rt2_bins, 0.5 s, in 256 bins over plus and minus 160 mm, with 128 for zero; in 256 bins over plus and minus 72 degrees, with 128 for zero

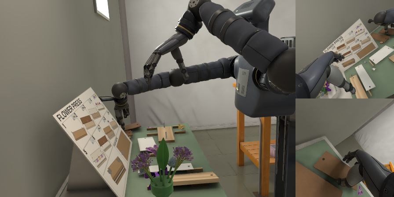R 686 -107 43, -10 -4 -99, 29 -96 1, 61, tips 15 9 124, 24 85 125, 7 85 125, -10 40 66, -21 39 59. L 456 301 321, 0 0 -100, -100 0 0, 96, tips 15 12 123, 21 -106 124, 4 -106 125, -13 -107 122, -28 -104 102. Base. Camera 486 1053 423, 5 -98 -21, -100 -3 -8

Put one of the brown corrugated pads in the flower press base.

0 127 128 120 129 128 128 95 128 130 128 128 128 128 128 128 128 128 128 128 128 128 128 128 128 128 128 128 128 0 128 128 128 128 128 128 128 128 128 128 128 128 128 128 128 128 128 128
